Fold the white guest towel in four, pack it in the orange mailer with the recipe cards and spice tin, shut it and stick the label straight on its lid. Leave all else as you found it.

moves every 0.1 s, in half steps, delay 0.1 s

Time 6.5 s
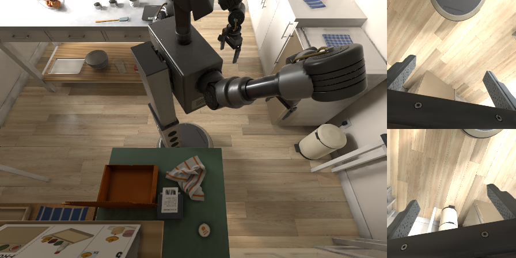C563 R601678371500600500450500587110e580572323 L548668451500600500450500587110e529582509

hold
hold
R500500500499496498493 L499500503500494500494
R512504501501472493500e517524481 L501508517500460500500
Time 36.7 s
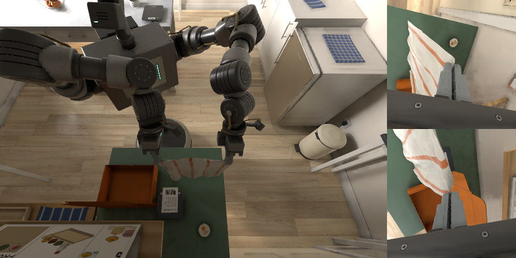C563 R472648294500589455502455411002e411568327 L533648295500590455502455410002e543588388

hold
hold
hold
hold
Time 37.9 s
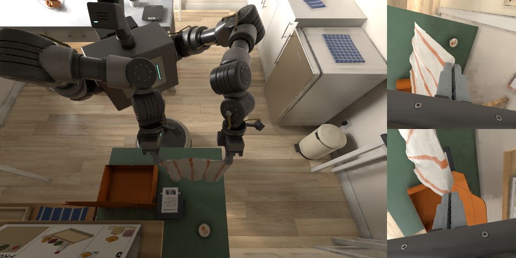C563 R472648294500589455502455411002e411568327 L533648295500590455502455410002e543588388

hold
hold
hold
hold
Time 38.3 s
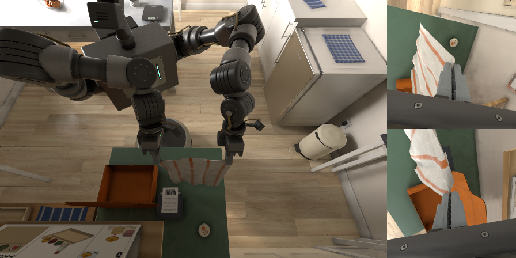C563 R472648294500589455502455411002e411568327 L533648295500590455502455410002e543588388

hold
hold
hold
hold
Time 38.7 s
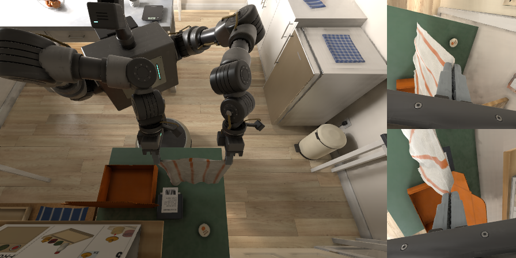C563 R472648294500589455502455411002e411568327 L533648295500590455502455410002e543588388

hold
hold
hold
hold
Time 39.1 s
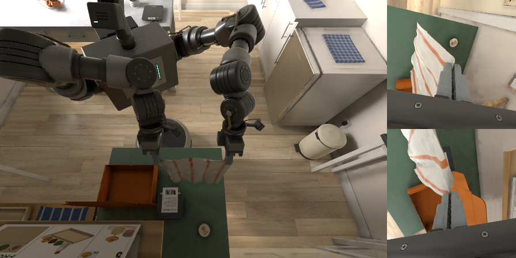C563 R472648294500589455502455411002e411568327 L533648295500590455502455410002e543588388

hold
hold
hold
hold
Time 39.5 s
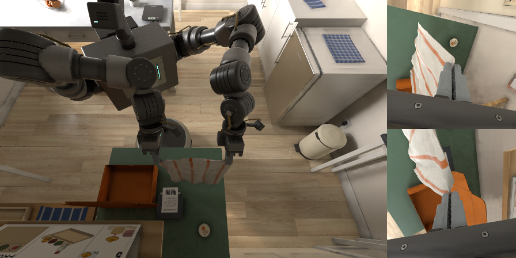C563 R472648294500589455502455411002e411568327 L533648295500590455502455410002e543588388

hold
hold
hold
hold
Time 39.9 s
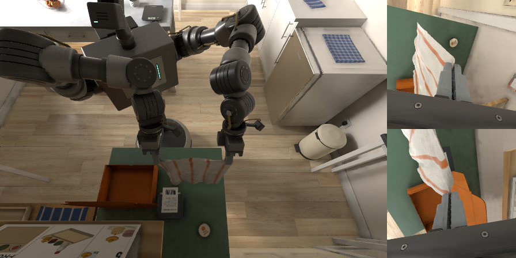C563 R472648294500589455502455411002e411568327 L533648295500590455502455410002e543588388

R497536512503500501500e509502478 L501534513504500500500e521504501
R496566529507500501500e516512468 L500564529506500499500
R495578546512502501500 L502578546509500500500
R495570560513502500500 L502570561511500499500
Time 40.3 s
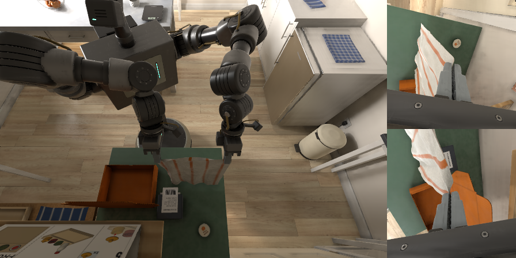C563 R471653297501590456503456410002e413569324 L532653297500590457501457410002e546589388

R494554578513500500500 L502554579513500500500
R493544594514500502500 L499542593515500499500
R492544601516502501500 L498542600517500499500
R495552597519502502500 L500550599520500500500e527504534
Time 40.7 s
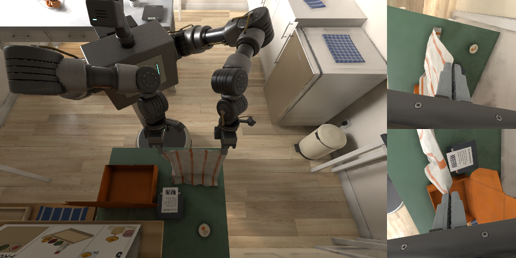C563 R471666314500594465503465406002e418573322 L532666314500594466501466406002e556593396

R495564588521500501500 L502562590521500501500
R496572581521500501500e535534486 L502572581522500501500
R495578580522502501500e541542483 L502580579522500499500
R494578580523502502500 L500578580522500499500
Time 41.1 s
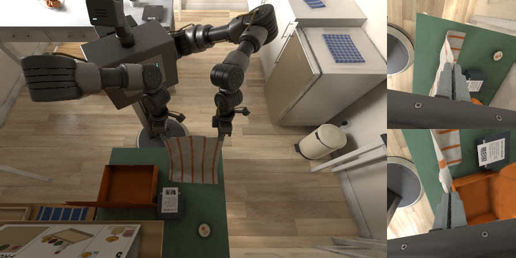C563 R470678332500597477502477403002e425580320 L531679332499598479501479402002e561596400

R494580582522500501500 L501578581522498499500
R494580582521500501500 L501578581524500500500
R494580582522502501500 L502580581524500500500
R493574574521502501500 L502572574520500500500
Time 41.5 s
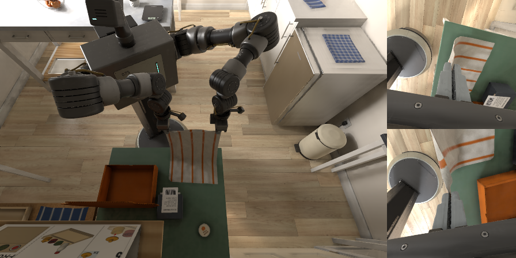C563 R470694348499600491502491400002e435592316 L531694348499600493501493400002e565603400

R494548549514500502500 L501548550513500500500e507520497
R495520522507500501500 L501520522506500499500e501504497
hold
hold
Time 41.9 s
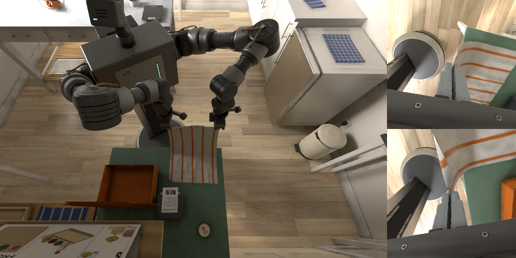C563 R470702356499600499502499400002e439597316 L531702357499600500502500400002e566606400

hold
hold
hold
hold
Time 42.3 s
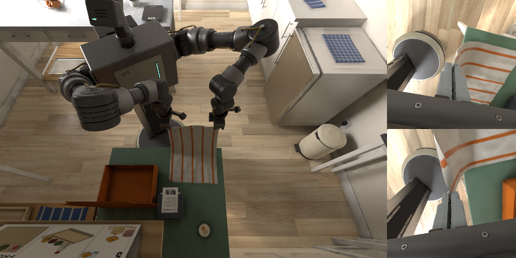C563 R470702356500600500502500400002e439598315 L531702357499600500502500400002e566606400

hold
hold
hold
R497510460e487508473 L505510458e487504462
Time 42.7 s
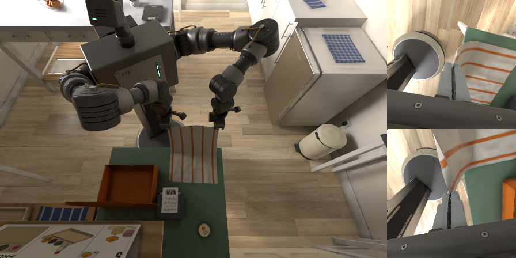C563 R470702356500600500502500400002e439598315 L531702357499600500502500400002e566606400

R498520419e467516449 L505520416e471512434
R498528393e458524443 L504528392
R496536393 L503536393499500498500
R499540403496502502500 L504540401495500498500
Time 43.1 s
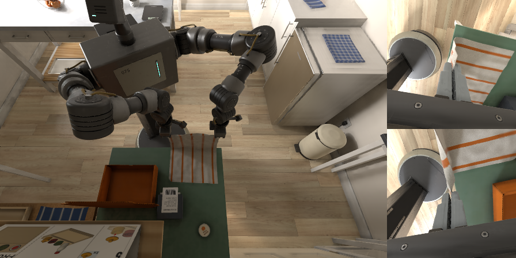C563 R470706340499600500502500400002e432602305 L531706341499600501502501400002e560610386

R498550417492502502500 L508550413492502497500
R499562428487502501500 L506564420488504499500
R499572432487504501500 L506574424487504500500
R497578437487504501500 L504580429486504498500
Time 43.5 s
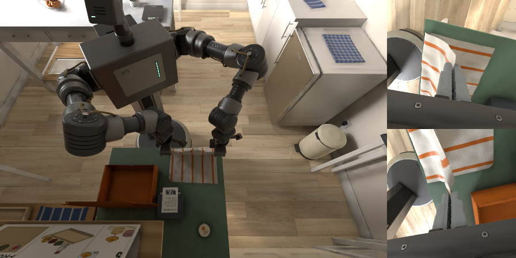C563 R471714325499600495501495400002e430608301 L532714325499600497500497400002e555617378

R497578442487504500500 L505576436488502497500e477556465
R495572452488504499500e505568482 L503572446488502497500
R495564461489502501500e500572480 L503564454488502499500
R495560467492502502500e499570485 L503560463490502498500
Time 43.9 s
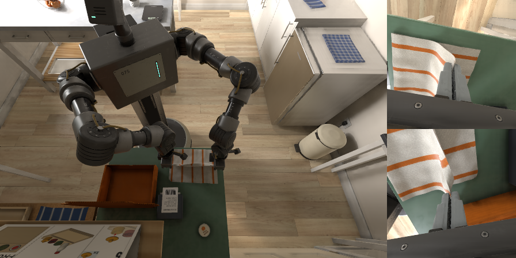C563 R471731312499599486499486401002e432624297 L532731311499599487498487401002e550632370

R497556470492502502500e499566487 L505554469491500500500
R496552473492500502500e498560490 L505552473493500499500
R495548476493500499510e493554490 L503548474493500499510
R494538478 L502538477495500498509
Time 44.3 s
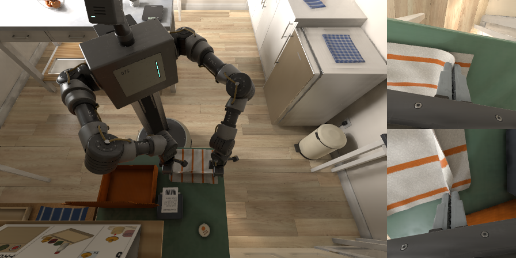C563 R471741306499598481499481402002e432635295 L533742305499598482498482402002e548640367

R494526483496502500528 L502524481495500498528
R498512486 L498512486
R499504489 L499504489
R501500493500500500500
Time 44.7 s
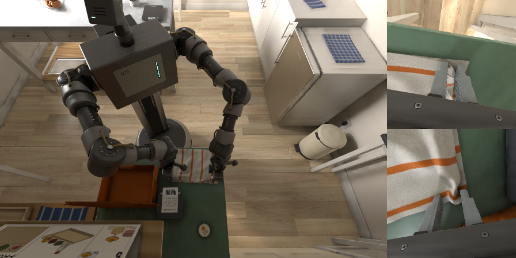C563 R471746303499598479498479402030e432638295 L533746301499598480498480402021e546644366

hold
hold
hold
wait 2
R500454496 L499456494
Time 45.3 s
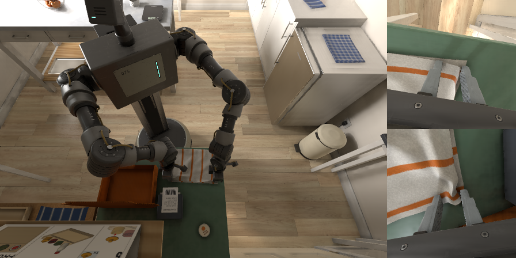C563 R471746302499598479498479402030e431638294 L533746301499598480498480402030e546644366

R500412491504502500506 L499414494504498500506
R505402491511512499500 L495400513512486501500
R507426492519522498516 L487424544519474502518
R515450484520536495500 L483450563520458504500e510456513
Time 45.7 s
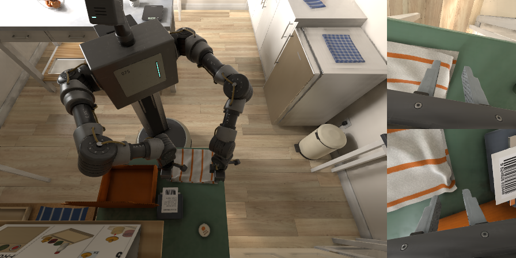C563 R471733301498598482495482402036e427629293 L533733301500599483501483401036e546635366

R523466474516546497512 L482466575518448505512
R527478474512550497500 L477478577515442504500
R529482477512552497503 L472482577512440503503
R534490484509554496500 L465488572510440502500
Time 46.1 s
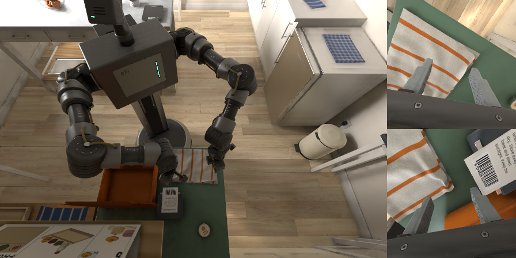C563 R476724296498600496462495408064e424626291 L528724317501600496540496408063e551628371

R537498489505556497500 L458496562508440503500
R547506496502558499500 L450506554505440502500
R551512500500558500500 L449514546504440503500e502518499
R553520510500560500500 L450520539501440502500e495520494
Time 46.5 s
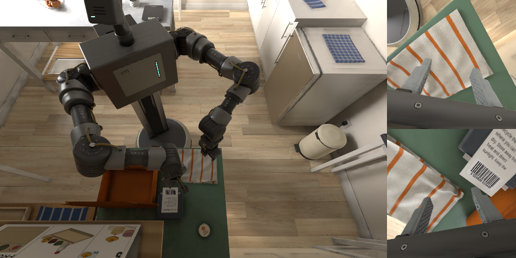C563 R484724294499600500428499430064e430631294 L519724329500600500574500433063e554631373

R551526514500560500500 L449526533500440500500
R551536518501560502500 L448536526498440501500
R550542523503560501500 L453542518496440502500
R550550527503560501500 L458550513496438502500
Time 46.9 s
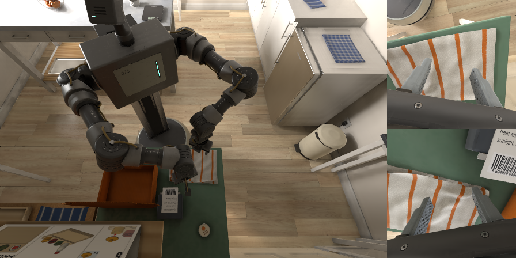C563 R495730297498600502406499467064e441641301 L509730335500600499595500470063e552638370

R546548527503554501500 L462548509496444502500
R529532520502534499500 L474532506496464502500
hold
R500500500499502498500
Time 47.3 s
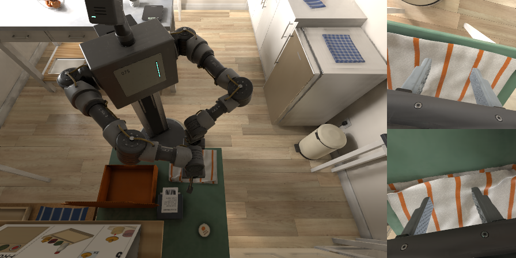C563 R502738302498600504400498497064e447648307 L503738337500600497600500501063e550645369

L500498500500500500500
R498504501500502500500 L500504500
R492526502500508500500 L502526504500508500500
R483548506500512500500 L501548506500514500500
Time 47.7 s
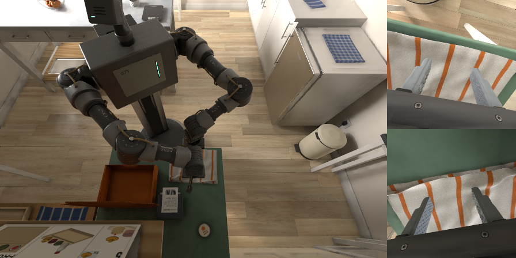C563 R502739302499600504400499499064e446649307 L502738337500600496600500502063e550647369

R484554503500510500500 L500552504500512500500
R492542502500506500500 L498542501500506500500
R496528502 L501526502
R499516503500500500490 L499514503500500500460
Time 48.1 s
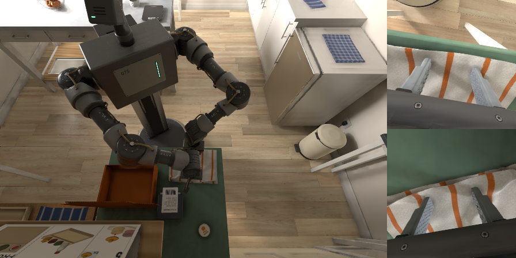C563 R500748302500600504400499506064e445655306 L502748337500600496600500494063e549653369

R499514503501500502490 L500512500500500500490
R499512503502500504490 L502510499501500502490
R498510501503500501490 L502508499501500502490
R498510501503498501490 L502508499500500500490
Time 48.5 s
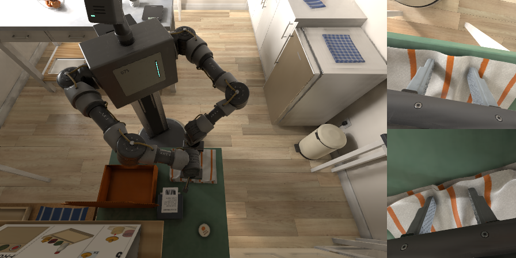C563 R500748302500600503400500506054e445655306 L502748338500600496600500494054e549653369

R497510499501498502490 L500508500500500500490
R497508499501500502490 L500506500500500500490
R497508499501500502490 L502506499501500502490
R498510501501500502490 L502508499501500502490
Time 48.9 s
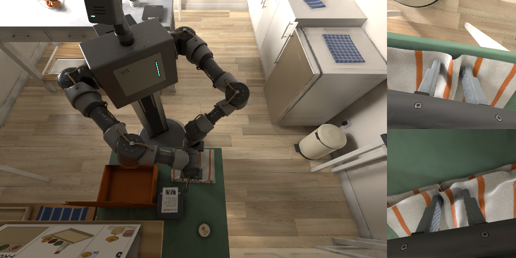C563 R500748302500600504400500506029e445655306 L502748338500600496600500494032e549653369

R498508501501500502490 L501508497500500500490
R498508501501500502490 L500506500500500500490
R497510499503500501490 L500506500500500500490
R497510499501500502492 L500508500500500500493
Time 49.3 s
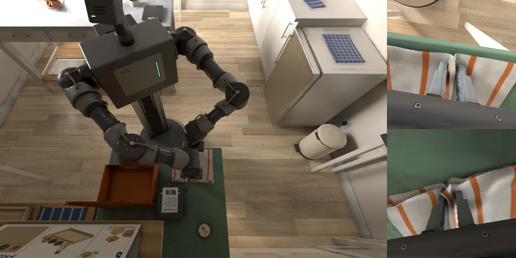C563 R500748303500600504400500506016e445655306 L502748338500600496600500494015e549653369

L500508500500500500494
R496508500501498502495
hold
hold
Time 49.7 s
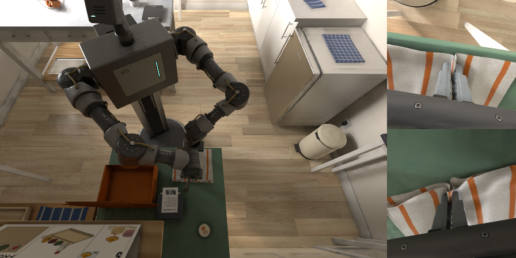C563 R500748303500600504400500505003e445655306 L502748338500600496600500494005e549653369

R497510499
L502506499
hold
R497508499 L502508499
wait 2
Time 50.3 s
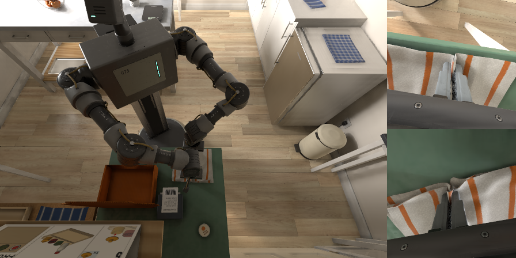C563 R500748303500600504400500505003e445655306 L502748338500600496600500494005e549653369

R497510499
hold
hold
hold
hold
hold
R497508499
hold
hold
R497510499 L502506499
hold
L502508499
hold
hold
hold
hold
R497508499
hold
R497510499
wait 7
R497508499
hold
hold
R498474496 L502472499
R498440496501502502500e492448488 L500438500
R499416498e489428481 L500414500e509428500
R494414505502504499500e485426483 L497414504500504500500e504414498
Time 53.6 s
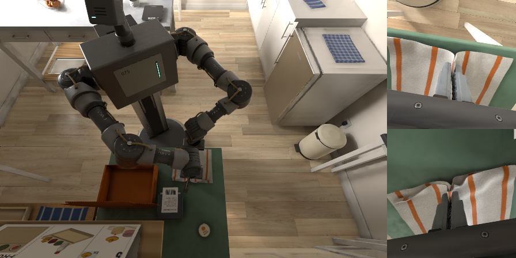C563 R500740302499600504400499506003e444650305 L502740337500600496600500494004e550649369

R485418509502508499500e476432478 L495418509500510500500e498418501
R477422513500514500500e473430480 L493424510500514500500e500430504
R460440523501522502500e460442472 L488440517501522502500e502450508
R450442530500530500500e451440470 L485442520500530500500e496440506
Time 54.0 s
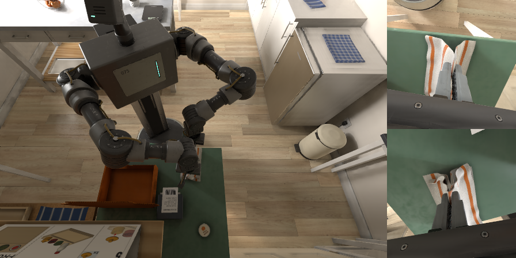C563 R495722305500600504401500516003e438633299 L501722340499600496599500484004e551630370

R437450540502538499500e443448467 L480450527500536500500e489434505
R427456547503542501500e443452472 L473458532500540500500e488444503
R421464553503544501500e447460476 L470466534500542500500
R421472557501544502500e450468479 L467472533501544502500
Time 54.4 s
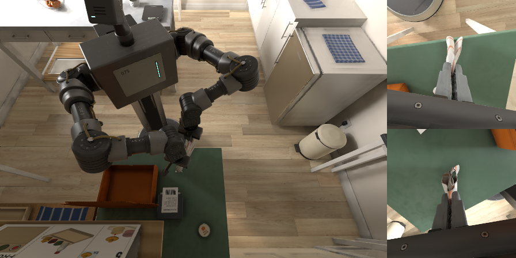C563 R481713314502600504409500543003e426622293 L496713346498600496591500458004e549619371

R421482562501542502500 L464482532503542501500
R421488562501540502500 L461490534502540499500
R420494564501538502500e473484490 L456494534500538500500
R419498567500538500500e485472501 L454498535500538500500
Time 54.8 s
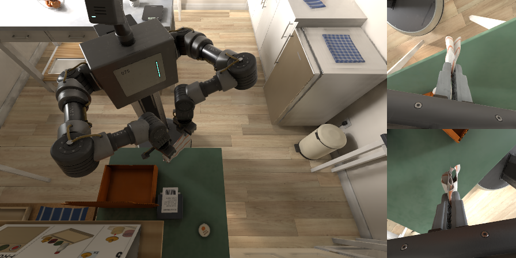C563 R465710326503600503425500566004e418619290 L488710352497600497575500434004e544616369

R420500569501538502500e493476503 L454500535500538500500
R426500563503536501500e497488504 L459500535500536500500
R451500541503524501500 L473500522501522502500
hold
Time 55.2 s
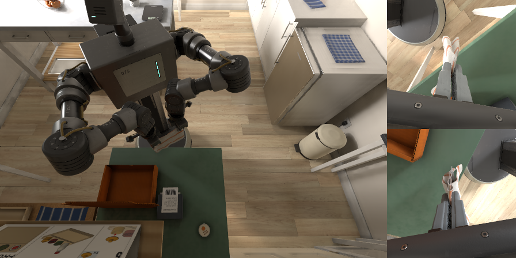C563 R452710338504600503441500581004e417616291 L481710359496600497558500419004e539616365

hold
L502500499500500500500
L501500502
R499500503500502500500
